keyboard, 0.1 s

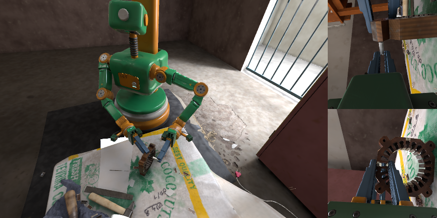R -45 560 358, 62 -1 -79, 1 100 0, 23. L 12 555 333, -42 -2 -91, 0 100 -2, 8. Camera 661, 3 65 76, 100 -5 0

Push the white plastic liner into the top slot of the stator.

R> x23 L> a2 f1 w2 x1
